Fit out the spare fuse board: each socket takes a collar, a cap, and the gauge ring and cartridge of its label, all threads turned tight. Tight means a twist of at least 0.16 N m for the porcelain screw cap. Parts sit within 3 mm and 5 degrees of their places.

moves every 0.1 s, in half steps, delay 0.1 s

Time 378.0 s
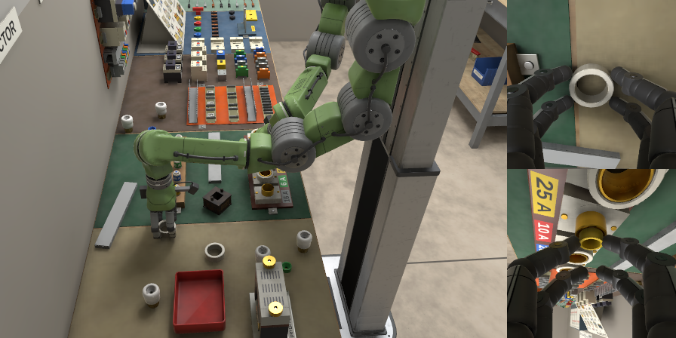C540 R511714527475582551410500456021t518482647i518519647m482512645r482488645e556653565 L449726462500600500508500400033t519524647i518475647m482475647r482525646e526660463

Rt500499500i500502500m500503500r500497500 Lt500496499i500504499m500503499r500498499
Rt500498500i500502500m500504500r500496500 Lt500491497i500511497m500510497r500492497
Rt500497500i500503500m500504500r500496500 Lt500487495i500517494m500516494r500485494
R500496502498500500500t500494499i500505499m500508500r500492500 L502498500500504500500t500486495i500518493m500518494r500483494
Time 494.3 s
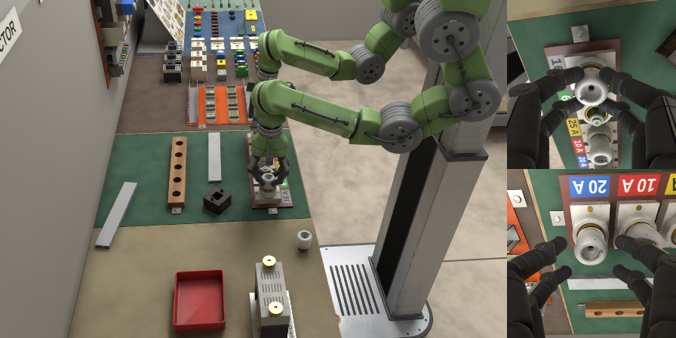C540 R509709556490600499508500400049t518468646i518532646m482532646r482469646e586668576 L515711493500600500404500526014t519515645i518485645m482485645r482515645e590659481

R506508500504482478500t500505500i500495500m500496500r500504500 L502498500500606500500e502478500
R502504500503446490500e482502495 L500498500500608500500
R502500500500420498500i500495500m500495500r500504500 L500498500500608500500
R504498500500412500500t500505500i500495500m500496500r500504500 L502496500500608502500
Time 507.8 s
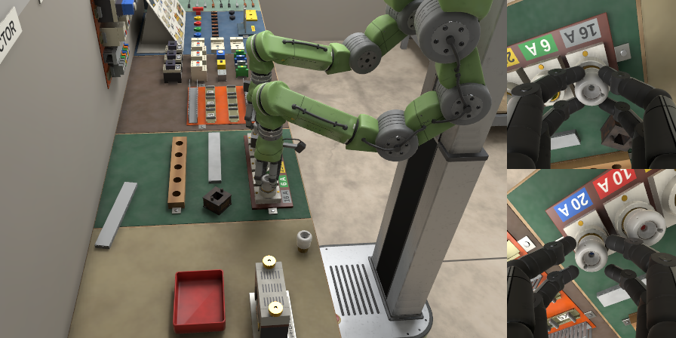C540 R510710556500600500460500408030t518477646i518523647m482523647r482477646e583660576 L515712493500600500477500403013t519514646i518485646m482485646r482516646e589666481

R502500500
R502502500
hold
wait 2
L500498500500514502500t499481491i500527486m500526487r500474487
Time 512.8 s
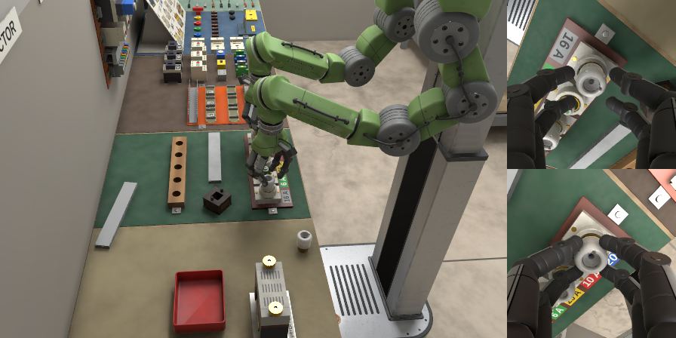C540 R509711556501600500568499574016t518484647i518516648m482516648r482483648e581670575 L515707493499600498424498435042t518529646i518471646m482471647r482528646e589662481

R502502500500502500500t500509495i500484492m500483492r500516493 L507476492492464503500e504490500
R502500498500526500500m500485493r500515493 L511478485492464503500e508494499
R502498498500564500500t500507497i500489495m500488495r500512495 L514482477492466505500
R502498500500592502500t500505498i500491497m500491497r500509497 L516488473492466505500
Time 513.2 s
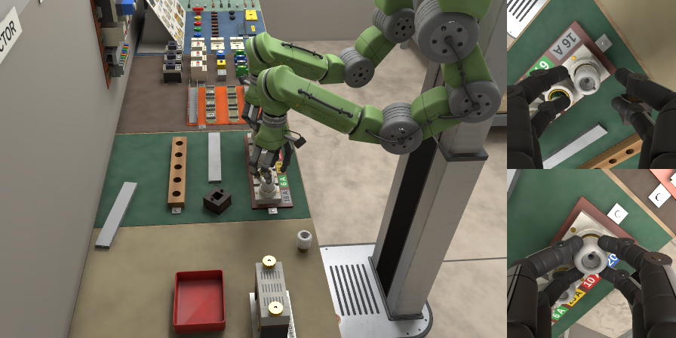C540 R510712557501600500582499557014t519485646i518514646m482515646r482484646e581670575 L516703489497600492443492418048t518531646i518468646m482468646r482532646e591661481

R502498500500600502500i500491496m500490496r500510496 L518492471492466505500
R502498500500600500500t499507497i500489495m500488495r500512495 L516494471491466507500
R502498500500600500500t499508496i500487494m500486494r500513494e500490500 L516498471491466507500
R502498500500602500500t499509496m500486494r500514494 L516498469491466507500
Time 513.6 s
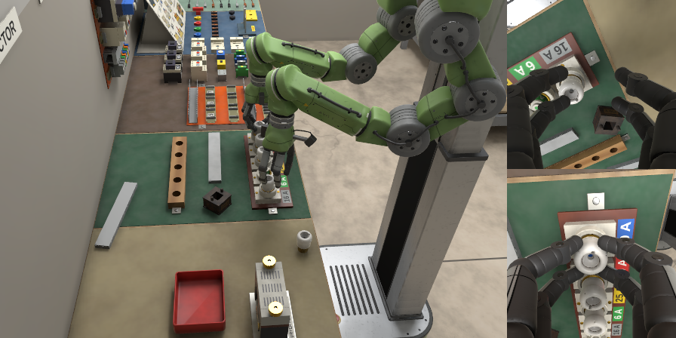C540 R510712556500600500599500487014t519484646i518514646m482515646r482484646e582668575 L520701483495599485467484407048t518531646i518468646m482468646r482532646e595662480

R502498500500602500500 L518498469493466508500
R502498500500600500500t500509497i500487495 L518498471493466510500
R502498500500600500500 L518500471491466509500
R502498500500602500500 L518500471493466510500
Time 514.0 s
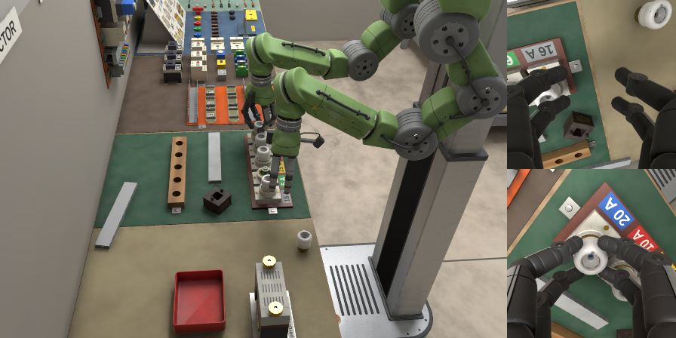C540 R510712556500600499564499423014t519484646i518514645m482514646r482484646e583665576 L523701476493597478493478403048t518531646i518468646m482468646r482532646e600664479

R502498500500602500500 L516500471493468512500
R502498500500600500500e502490500 L516500471493468512500
R502498502500600500500 L518500471493466512500
R502498502500578500500 L518498471493466513500
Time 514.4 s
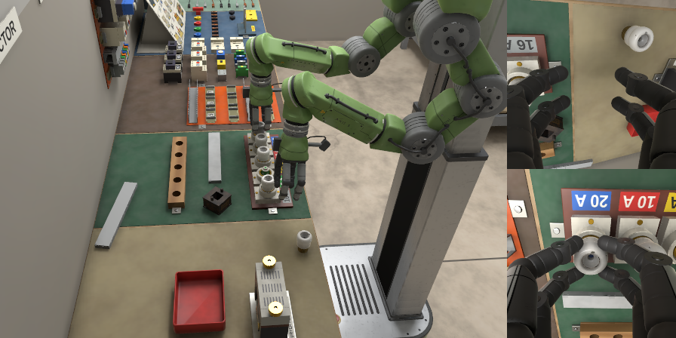C540 R509712556500600499494499400014t519485646i518514646m482515646r482484646e583662576 L526701470491596472519474405048t518531646i518468646m482468646r482532646e604666479

R502498500500540500500 L518498469493468513500
L518500469495468514500
Rt499505498i501492497m501491496r501509497 L518500471495468514500
Ri501492497r501509497 L516500471493468513500
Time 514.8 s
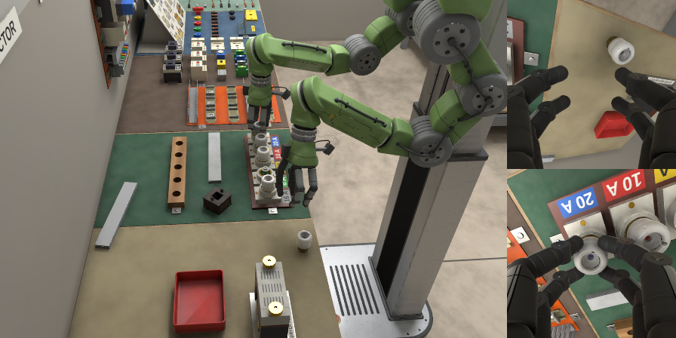C540 R509712556500600499476499403014t519485646i518514646m482515646r482484646e583661576 L530701463489593466544473414048t518531646i518468646m482468646r482532646e609668478

Ri501491497m501490496r501509497 L518500471493468515500
Ri501491497m501490497r501509497 L518500471495468516500e524500500
L518502471495468516500
L516504471495468518500
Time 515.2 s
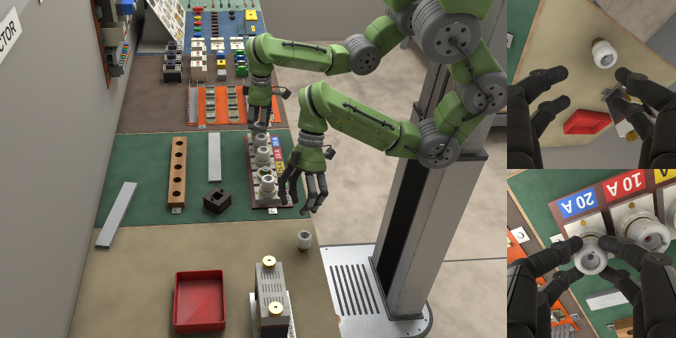C540 R509712556500600499477499403014t518484646i518515646m482515646r482484646e583661576 L533702456488590459566476429048t518531646i518468646m482468646r482532646e614669478

L516506473495470518500
L514510477497470518500
L512512481497470518500
L509514487494470520500
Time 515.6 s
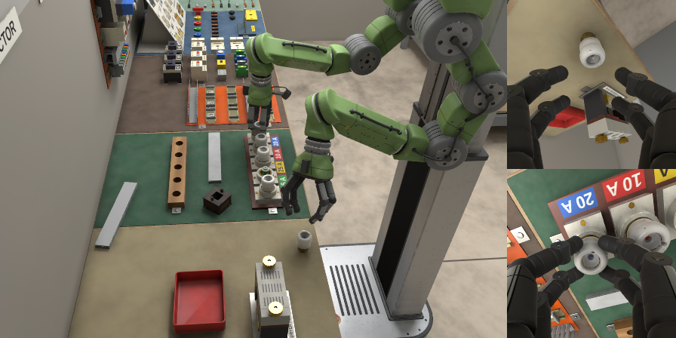C540 R509712556500600499477499403014t518484646i518515646m482515646r482484646e583661576 L536704451486587453583485446048t518531646i518468646m482468646r482532646e618671479

L507514490494470520500
L506512494496470520500
L504510498496472522500
L502506500497478518500
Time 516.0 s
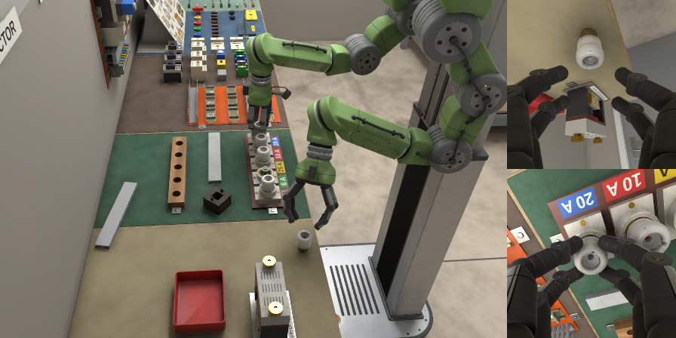C540 R509712556500600499477499403014t518484646i518515646m482515646r482484646e583661576 L537706449484583447594497466048t518531646i518468646m482468646r482532646e621673478

L502502502
hold
hold
hold
R502498502500516500500t500511496i501483493m501482492r501518493
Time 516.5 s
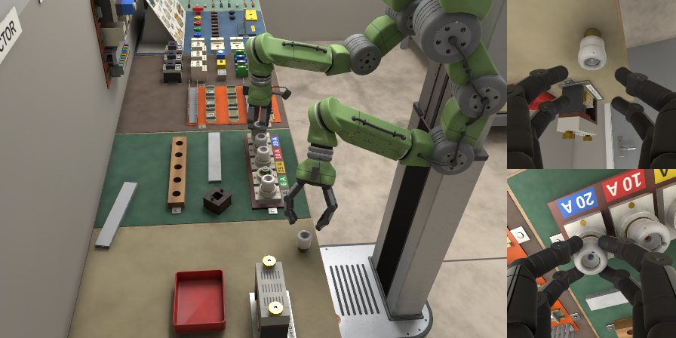C540 R509712556500600499477499403014t518484646i518515646m482515646r482484646e583661576 L536707450484582446596500471048t518531646i518468646m482468646r482532646e621673477

R502498502500530500500t500519492i501472486m501471485r501528486
R502498500502536500500t500520490i501470484m501469483r501530484
R502498500502538500500t499521489i501468482m501467481r501531482
R504498500500538500500t499524487i501465478m501464477r501535478 L502498500
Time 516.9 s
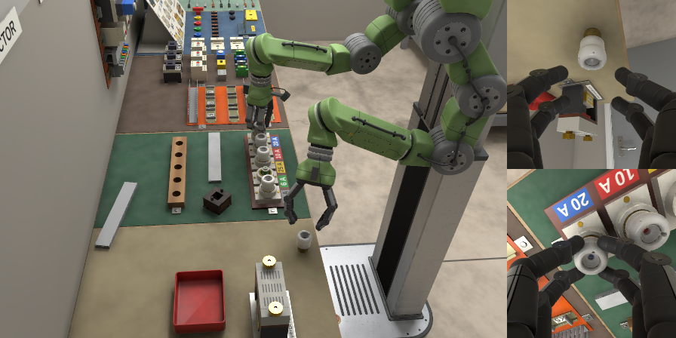C540 R509712556500600500457500410012t519486645i518513645m482514646r482485646e583660576 L536707450484583446596500471048t518531646i518468646m482468646r482532646e621673477

R504498502500538500500t499519491i501471484m501470483r501530484e502500500
R504498502500538500500t499520489i501469482m501468481r501531482
R504496500500538500500t499523487i501465478m501464477r501535479
R504498500500538500500t499526485i501462475m501461474r501538475
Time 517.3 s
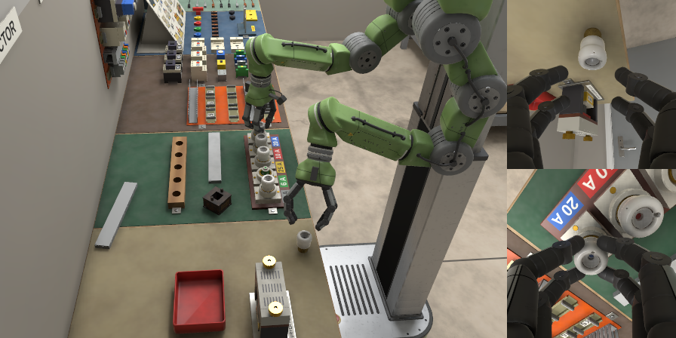C540 R509712556500600500433500425011t519486645i518513645m482514645r482485645e584659576 L536707449484583446596500471048t518531646i518468646m482468646r482532646e621673477

R504498500500538500500t499527484i501461473m501459472r501540473
R504496500500538500500i501461473m501459472r501540473
R504496500500536500500i501461474m501459472r501539474
R504496502500528500500
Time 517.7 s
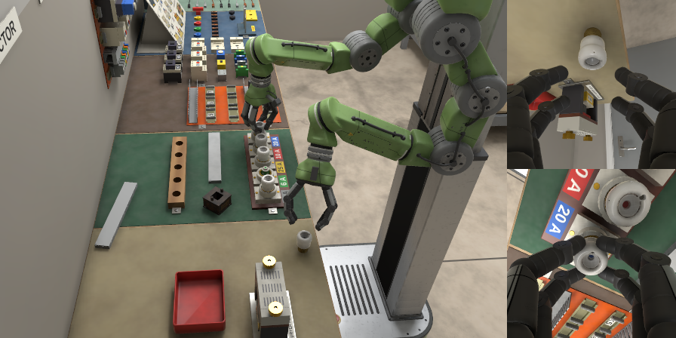C540 R509712556500600500416500446009t519487645i518512645m482514645r482486645e584658576 L536707449484583446596500471048t518531646i518468646m482468646r482532646e621673477

R504496502500520500500
R504498500500500500500
hold
hold
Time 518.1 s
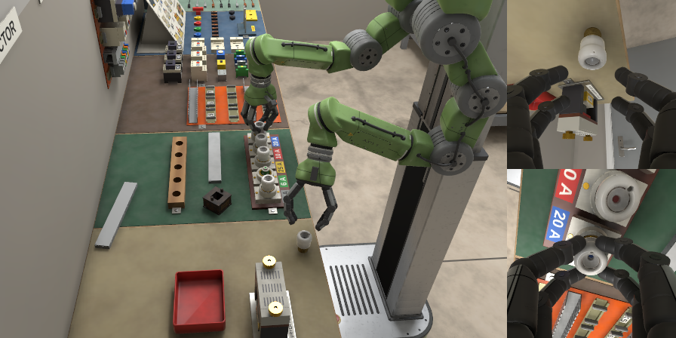C540 R509712556500600500412500452008t520488644i518512645m482513645r482486645e584657576 L536707449484583446596500471048t518531646i518468646m482468646r482532646e621673477

hold
hold
R504498500500506500500i500462474 L501514492
R504498500500510500500t499521488i500467479m500465478r500534479 L497530484
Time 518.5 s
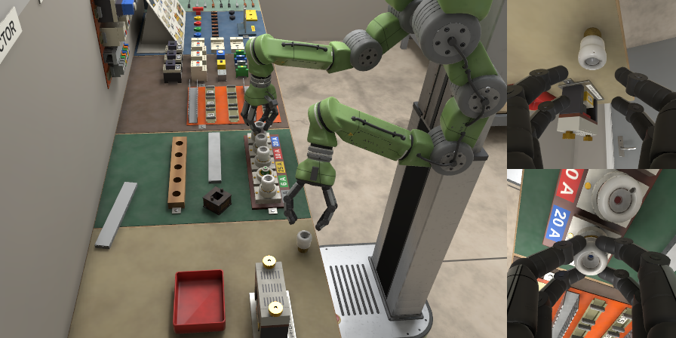C540 R509712556500600500412500453008t520488644i518512645m482514645r482486645e584657576 L536708449484583446596500471048t518531646i518468646m482468646r482532646e622673478

R504498500500510500500t499507497i500486493m500484492r500515493 L497536482
R504496500500510500500t499492501i500507500m500505500r500495500 L499532484t500498500i500502500m500503500r500498500
R504492500t499489502i500512501m500510501r500490501 L499524488t500493500i500508500m500508500r500492500
R502488500t499488502i500514502m500510501r500488502 L501514492t500499500i500502500m500502500r500498500
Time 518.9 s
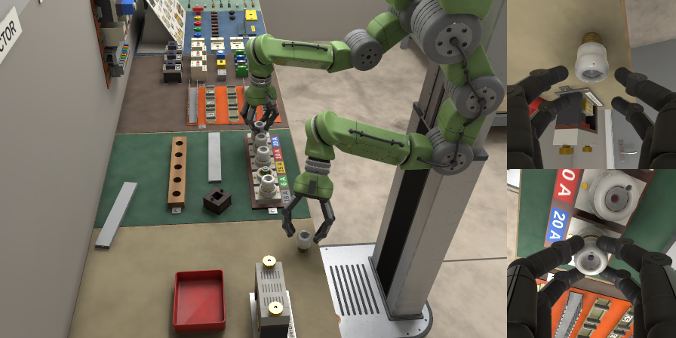C540 R509712556500600500409500458019t519482645i518517645m482518646r482482645e584657576 L535715445484583446596500471043t518529646i518470646m482470646r482530646e622675479

R502484500i500512502m500509501r500490502 L502506496t500495499i500508498m500508498r500492498
R502484500500498498500i500505501m500504501r500495501 Lt500497500i500503500m500503500r500497500
R502480500500484500500t500494500i500506500m500507500r500494500 Li500504501m500504501r500496501
R500478502500472500500t500489500i500510500m500511500r500490500 Lt500502501i500498501m500502501r500498501
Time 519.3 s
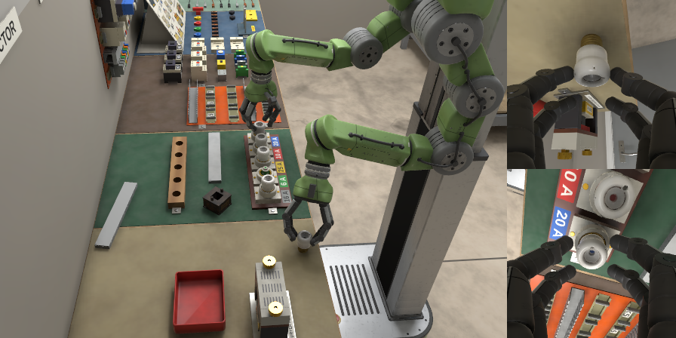C540 R510708556500600500411500454039t519473647i518527647m482527647r482473647e584656576 L535716445484582446596500471035t518525646i518474646m482476646r482524646e622675480

R497476512500466500500t500489500i500511500m500511500r500489500 Lt500499500i500505499m500504499r500497499
R494476522500464500500m500508500 L502498500500502500500t500493498i500511496m500510496r500491497
R490480531500462500500 L502482500502512498500t500487496i500518494m500516494r500484494
R487488535500462498500 L502464500506524496500m500513496r500487496
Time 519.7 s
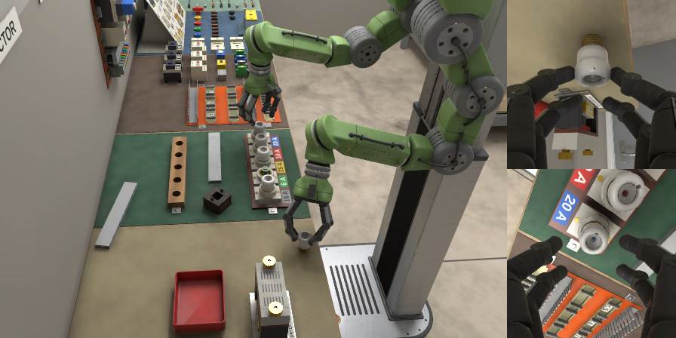C540 R508704560500600500427500432059t519462647i518538647m482537647r482463647e582655576 L535715445482583447594499467032t518525646i518477646m482485643r482516644e622674480

R487492539500464500500 L498438502508532495500t500488497i500516496r500491498
R489494537500464500500 L493420508506532494500r500497500
R492496531500464500500 L483414519504532496500
R492500523500464500500 L469422532504532496500t500490497i500515496m500499501r500501501
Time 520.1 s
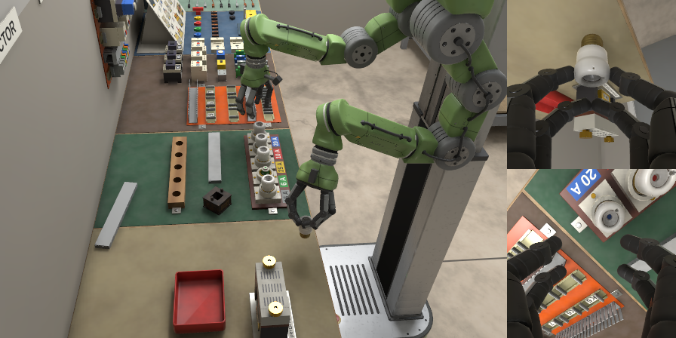C540 R505702568500600500448500415060t519462647i518538647m482538647r482462647e580656576 L533699447474586457584499446032t518524646i518476646m482492641r482508642e621672482

R495500518500464500500 L454448547504532496500t500492498i500512497m500496502r500504502
R495498512500468500500 L443476560504532498500t500494498i500510497m500494502r500506502
R497498508502480500500 L442492572504532500500t500495499i500508498m500493502r500507502
L452496579504532500500t500496499i500506499m500494502r500507502
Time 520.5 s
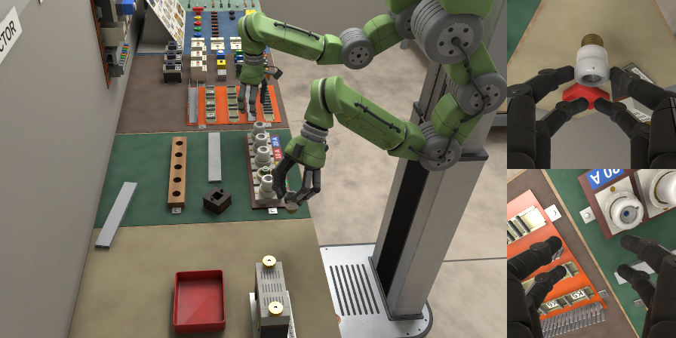C540 R504702571500600500468500405060t519462647i518538647m482538647r482462647e579657577 L521692459466588466569499428032t518524646i518476646m482487643r482513644e612672479

L467498586502532502500t500495499i500508498m500497501r500503501
L481500593502534504500t500492498i500511497m500502500r500498499
L489500595502534504500t500491497i500513496m500505498r500495498
L489498593502532504500
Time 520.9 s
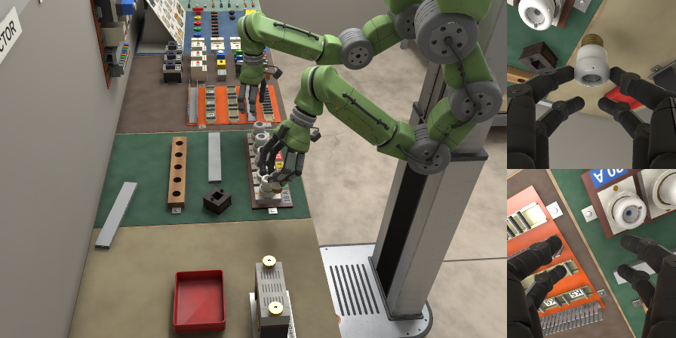C540 R504702571500600500468500405060t519462647i518538647m482538647r482462647e579657577 L515692479458587476549500413032t518524646i518476647m482487644r482514644e608673477

L487500593502532504500t500490497i500514496r500496499
L487502593500534506500t500491498i500513496m500501500r500499500
L487508593500534506500t500492498i500512497m500500501
L489514585499532508500t500493498i500511497m500498501r500502501
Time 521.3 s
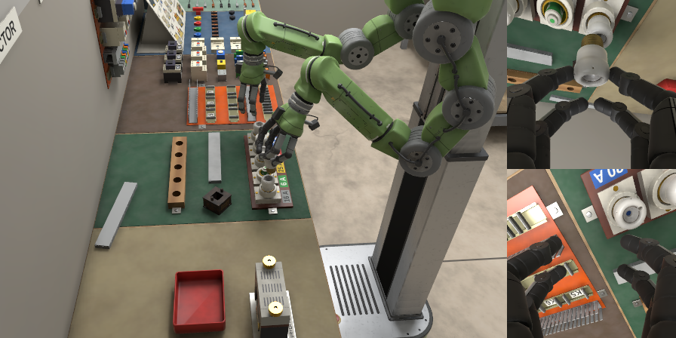C540 R504702571500600500468500405060t519462647i518538647m482538647r482462647e579657577 L512693499450586487527501404032t518524647i518476647m482489643r482511643e604674477

L493524560497532508500t500494499i500509498m500497502r500504502
L498528532497530508500t500495499i500507498m500495502r500505502
L501520512500518506500t500496500i500506499m500495502r500505502
Lt500497499i500505499m500495501r500505501
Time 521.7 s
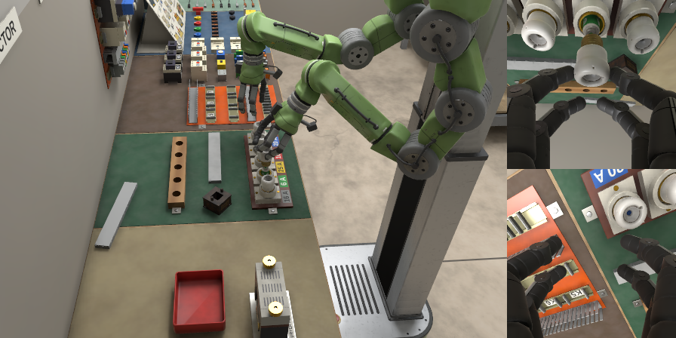C540 R504702571500600500468500405060t519462647i518538647m482538647r482462647e579657577 L510698509444583495508499400033t518524647i518476647m482485645r482515645e606676475

Li500504499
Lm500497500r500503500
Li500505499m500499500r500501500
L502504498t500494498i500510497m500504499r500496499
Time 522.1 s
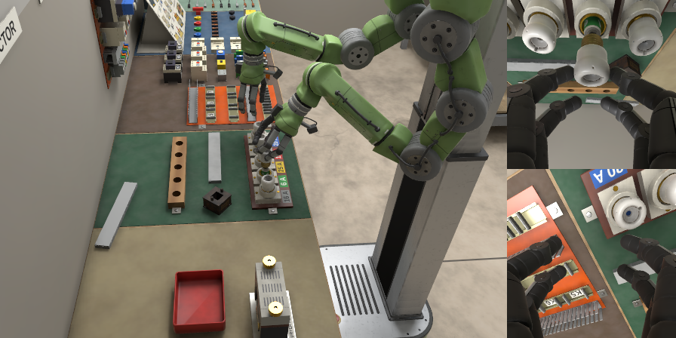C540 R504702571500600500468500405060t519462647i518538647m482538647r482462647e579657577 L510698509444583496508500400033t518524647i518475647m482481646r482519646e606676475

L502508498t500490497i500514496m500509497r500491497
L502514498i500516495m500510497r500490497
L502520498i500514496m500506498r500494498
L502526498t500492498i500512497m500500501r500500501
